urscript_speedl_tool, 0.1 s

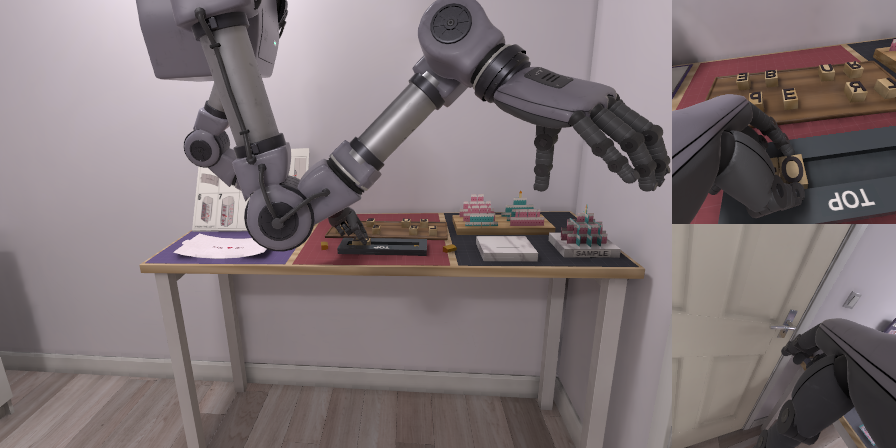R 278 107 479, 32 95 -2, 62 -23 -75, 96, tips 15 -12 123, 26 105 124, 5 106 125, -16 106 122, -40 102 103. L 57 429 1242, 49 87 -7, -2 -7 -100, 18, tips 15 -23 124, 22 -66 125, 5 -45 63, -12 -43 55, -28 -40 51. Base. Camera 462, -2 29 96, 100 6 0

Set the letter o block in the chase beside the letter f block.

speedl(in_tool([0.000, 0.000, 0.000, 0.00, 0.00, 0.00]), a=5) # right
rq_move(0) # right
set_thumb([0.000, 0.000, 0.000]) # right
set_index([0.000, 0.000, 0.000]) # right
set_middle([0.000, 0.000, 0.000]) # right
set_ring([0.000, 0.000, 0.000]) # right
set_little([0.000, 0.000, 0.000]) # right
speedl(in_tool([0.001, 0.005, 0.001, 0.00, 0.00, 0.00]), a=5) # left
rq_move(204) # left
set_thumb([0.000, 0.000, 0.000]) # left
set_index([0.000, -0.010, 0.000]) # left
set_middle([0.000, 0.000, 0.000]) # left
set_ring([0.000, 0.000, 0.000]) # left
set_little([0.000, 0.000, 0.000]) # left
set_base([0.000, 0.000, 0.00])
